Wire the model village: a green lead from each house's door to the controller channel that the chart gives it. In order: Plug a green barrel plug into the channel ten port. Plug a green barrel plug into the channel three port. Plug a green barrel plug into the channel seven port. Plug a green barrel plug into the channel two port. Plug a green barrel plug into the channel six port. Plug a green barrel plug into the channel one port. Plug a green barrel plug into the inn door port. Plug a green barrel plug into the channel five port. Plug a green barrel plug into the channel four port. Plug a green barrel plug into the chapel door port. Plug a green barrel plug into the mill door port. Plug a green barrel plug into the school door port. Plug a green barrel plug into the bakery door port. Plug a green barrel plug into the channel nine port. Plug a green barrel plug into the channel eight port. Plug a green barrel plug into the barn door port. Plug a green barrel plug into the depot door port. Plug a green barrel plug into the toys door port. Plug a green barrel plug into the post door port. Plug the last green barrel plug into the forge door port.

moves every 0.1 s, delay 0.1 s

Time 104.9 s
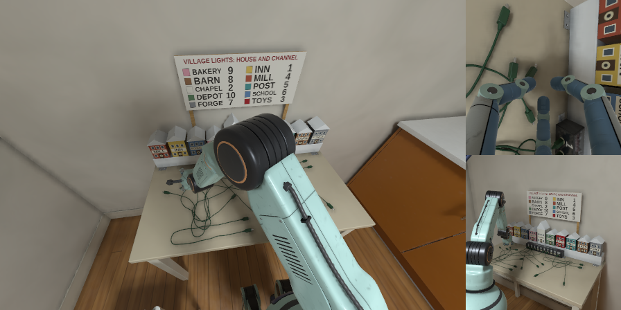C545 R444656363453569554534458584024t500480647i517510647m483510647e510542294

hold
R489504508
R479509515
R477513516
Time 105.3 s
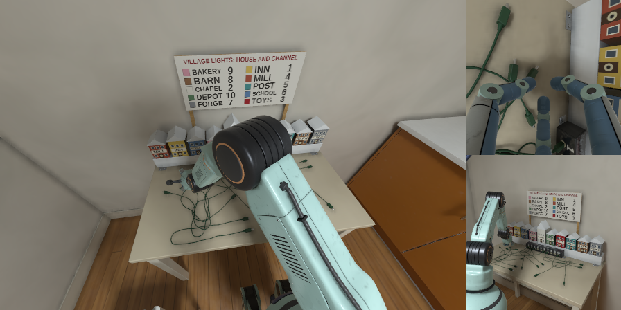C545 R440658365453569554534458584024t500480647i517510647m483510647e507546296

R480515514
R487515510501500500500
R493515506
R496511503
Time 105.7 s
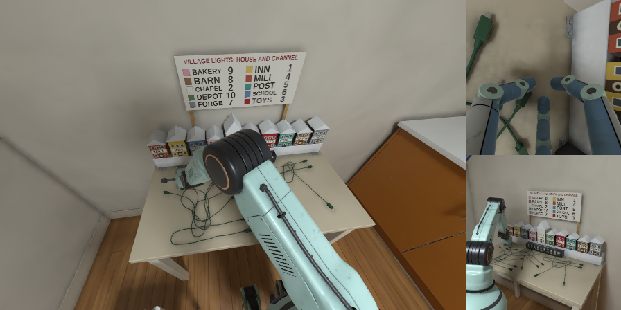C545 R433664370453569555534457584024t500480647i517510647m483510647e503554298

R500508501
R507503499
R514501500
R516500503
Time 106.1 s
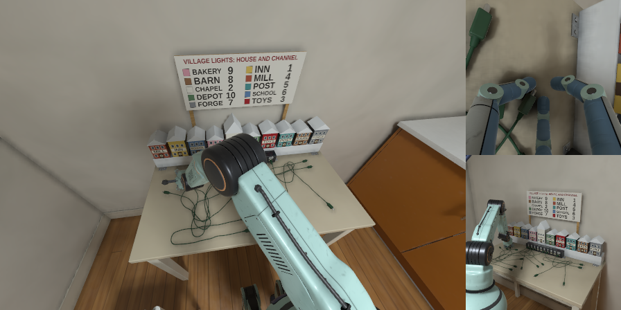C545 R435667371453569555534457584024t500480647i517510647m483510647e504555300

R516500505
R516500508
R515500509
R510496506
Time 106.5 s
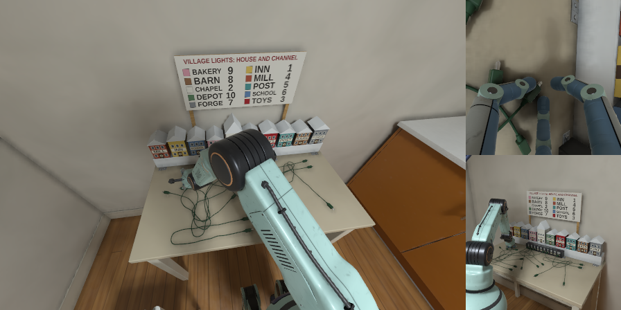C545 R442667373453569555534457584024t500480647i517510647m483510647e508554301

R504491501
R505483492501503501500
R510477483503505503500
R517483475503506503500
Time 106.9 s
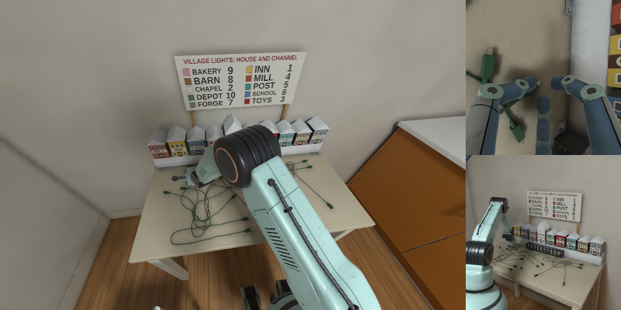C545 R445661372453568557537457582024t500480647i517510647m483510647e510547298

R520493472503506503500
R517499476502504502500
R512502483
R506502491
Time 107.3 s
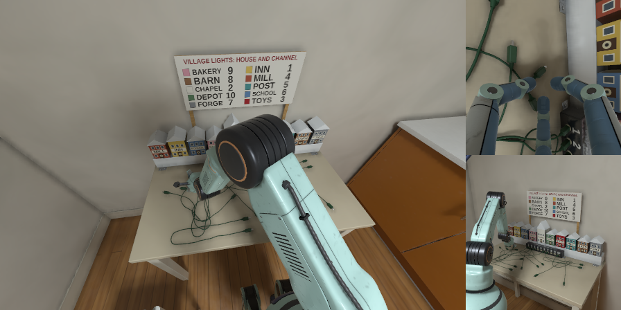C545 R452658361455564562544455578024t500480647i517510647m483510647e511541294

hold
R500500500
hold
R499500502
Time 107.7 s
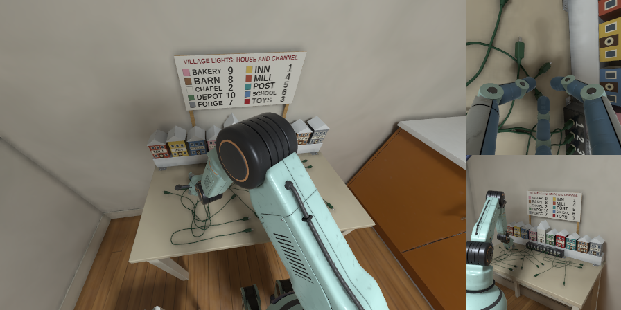C545 R453659360455564562544455578024t500480647i517510647m483510647e512541294

R492503511500501500500
R485506520500502499500
R483510522500502499500
R485511518500502500500
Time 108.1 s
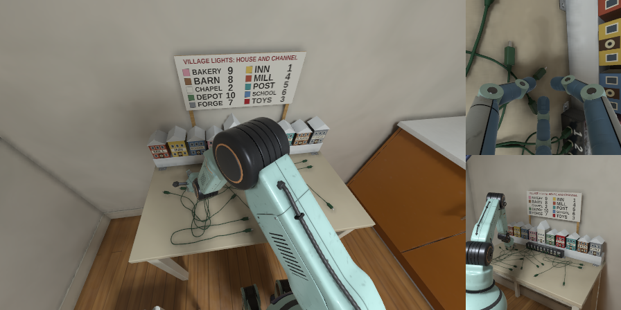C545 R448661367457564563545455577024t500480647i517510647m483510647e509546296

R489513514
R492514510500501500500
R496512506
R498509503
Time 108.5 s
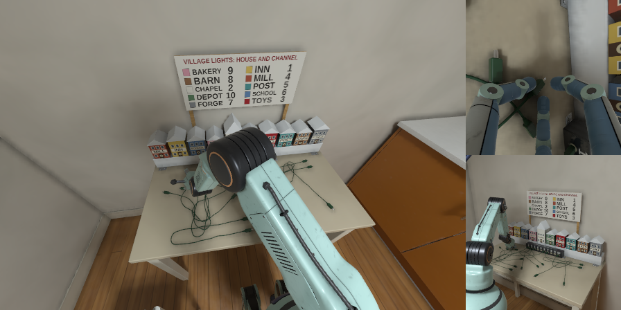C545 R445667371458565564547455576024t500480647i517510647m483510647e505553299

R499505501
R500503500
hold
hold
Rt500503501i495497500m505497500
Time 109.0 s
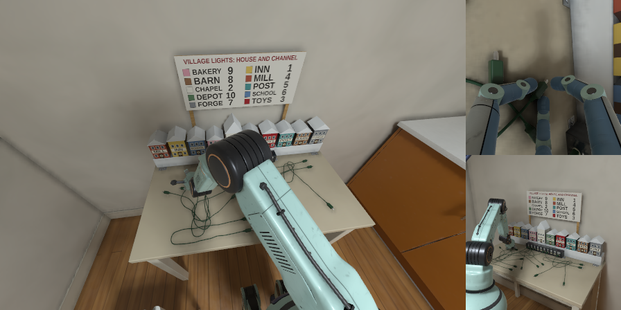C545 R444668372458564564547455576022t500482646i517510647m483510647e505554300

hold
Rt500503501m505497500
Rt500501500i496498498m505497498
Rt500506497i490495495m511494494
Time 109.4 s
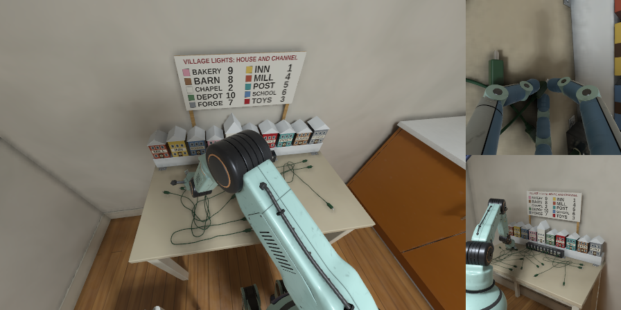C545 R444668372458564564547455576013t500486646i512507647m487508647e505554300

Rt500510495i486492492m515491491
R500501500t500507496i492496495m509493494
Rt500503499i502501501m502494498
Ri502501501
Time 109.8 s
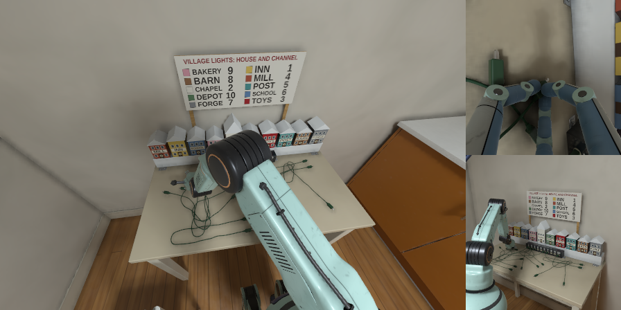C545 R444668372458564564547455576005t500487645i505503642m490508646e505554300

Rt500504498i501500501m503493497
Rt500503499i501500501m502493498
Rt500502499i502501501m501494498
R500497500
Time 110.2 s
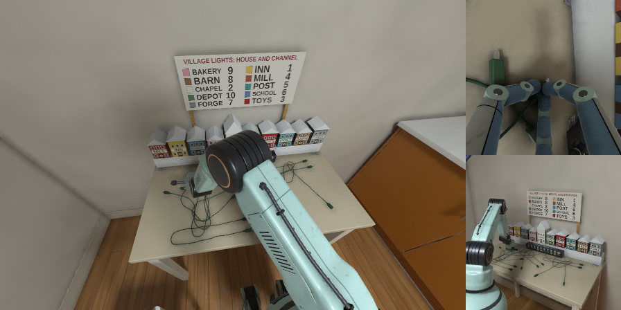C545 R444668372458564564547455576007t500487646i507504644m489508646e505554300

R501492499t500501499m501495498
R502485498
R502480497t500503499m503496498
R501483498t500504498i499499499m504496498
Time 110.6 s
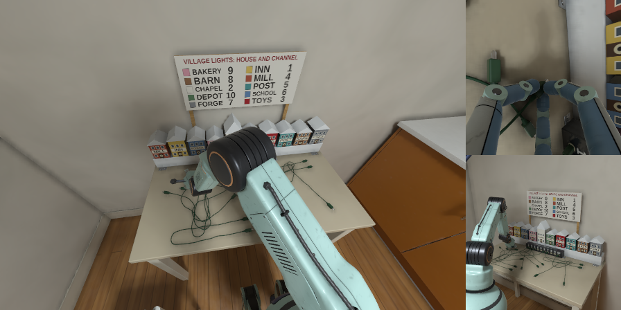C545 R445662371458564564547455576009t500486646i508505644m487507646e507549298

R500492499t500505498i498499499m505495498
R500499500
hold
hold
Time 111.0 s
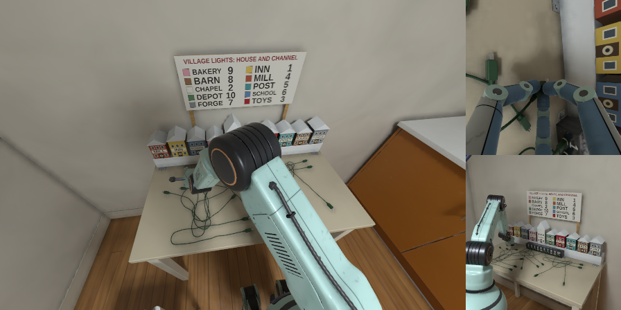C545 R445660371458565564547455576007t500486646i507504643m488507647e507548297

R500493500501500501500t500505498i498499499m505494496
R498486500502501501500t500509496i494497497m510491494
R494477501503505503500i493496496m511491493
R489471502505510505500t500510495m511490493
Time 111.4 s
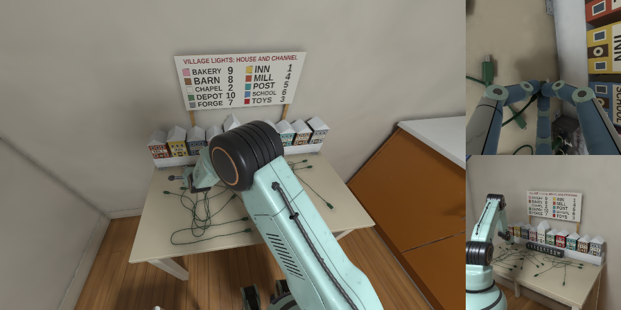C545 R444654371459562567550454573004t500487645i503502642m489507646e508545295

R483471505507516506500t500511495i495497497m512489492
R479476509507520506500t500513493i493496495m514487490
R478486514505522505500t500515492i490494493m517485488
R479494517504522504500t500517490i488493491m520484485
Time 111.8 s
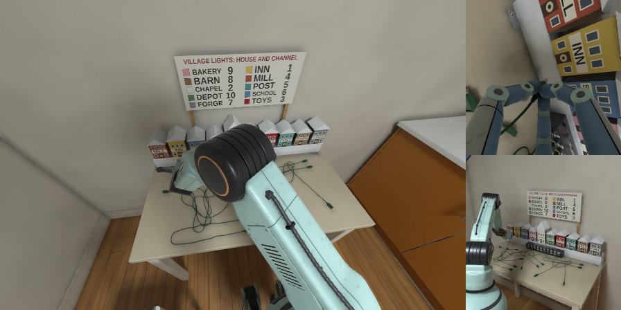C545 R437644376475552581572454552002t500487645i502501641m489507646e500547290

R483501518502518504500t500519488i487492489m522482482
R489506518501512503500t500521487i485491487m524481480
R494507515502507502500t500519489i488493490m521482483
R497507511t500517491i491494493m519483485
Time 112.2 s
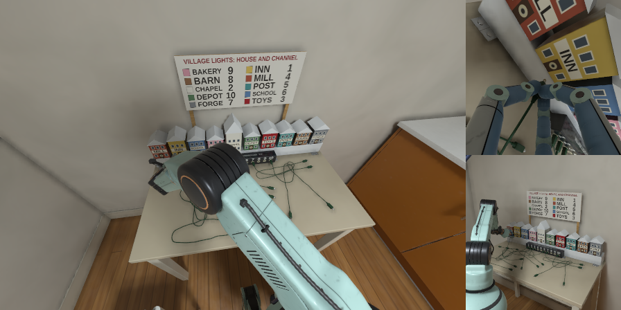C545 R432646383490550586583456535001t500488645i501501641m489507646e493557291

R499504506501501501500t500515492i493496495m516484487
hold
hold
hold
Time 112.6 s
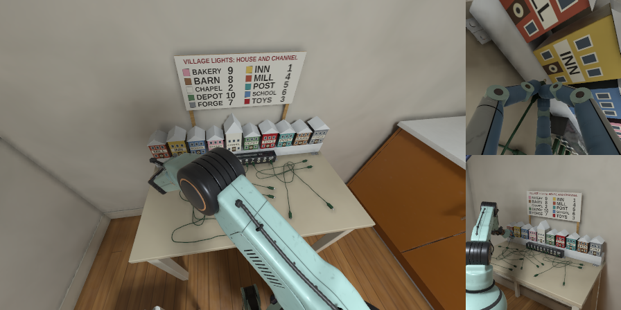C545 R432647384490549587583457534002t500488645i502501641m489507646e492559292

R498500507503500500500
R497499513505500500500
R498500513504500500500
R499499510503500501500
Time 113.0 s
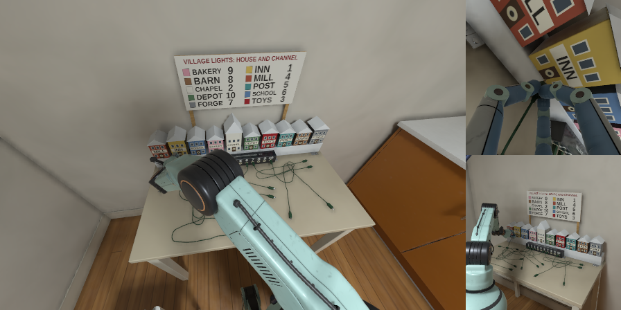C545 R431646389490545589583455532002t500488645i502501641m489507646e492563293

R499499509
R499500508i494495495m516483487
R499500508
R499501507
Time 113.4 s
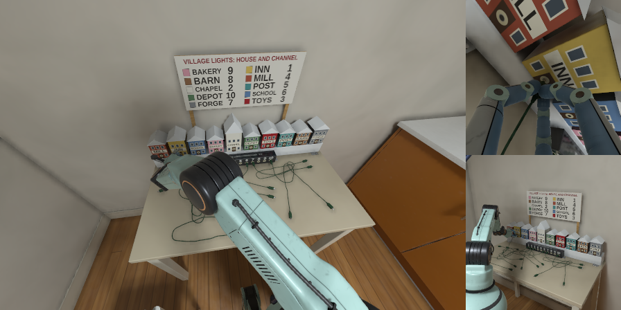C545 R431646392490544589584455531002t500487645i501500640m489506646e491565295

R499500508t500517490i493496495m517482486
R499500509t500519489i491494494m520481484
R499501509t500521487i489493492m522480481
R499501510t500522487i488492491m524479480
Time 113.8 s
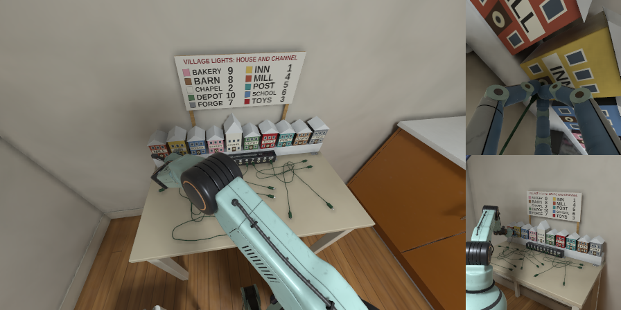C545 R430646394490544589584455531001t500487645i501500640m488506646e491566296

Rt500522486
R499502506i489493491
Rt500521488i486492488m528485479
hold
